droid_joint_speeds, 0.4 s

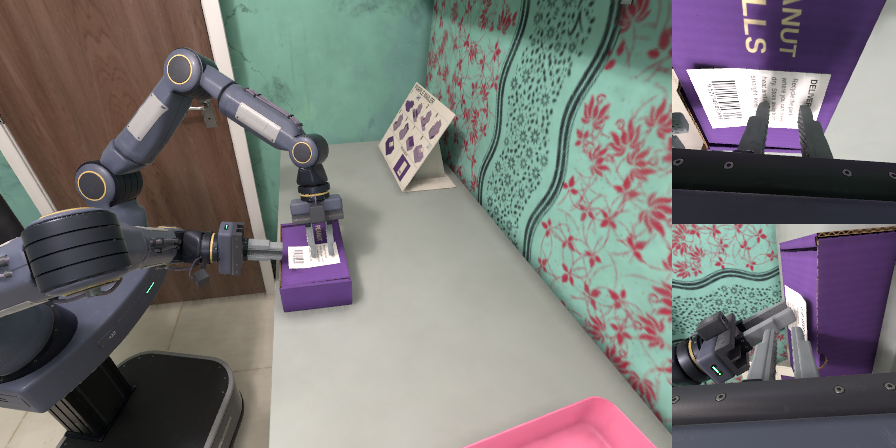R joints -10 69 38 118 21 -86 -143, 499 101 906, 94 26 -21, -20 -5 -98, 14. L joints 3 44 10 76 -10 54 -67, 593 135 888, 12 -32 -94, 96 26 3, 28. Torso joints 455. Base. Camera 737 -471 1402, -14 80 -58, 99 15 -4

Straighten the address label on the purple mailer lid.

[0.56, -0.69, 0.13, 0.42, 0.09, 0.35, 0.01, 0.73, -0.28, 0.02, -0.21, -0.14, -0.23, 0.27, 0.26, 0.75, 0.002, 0.000, 0.000, 0.000]
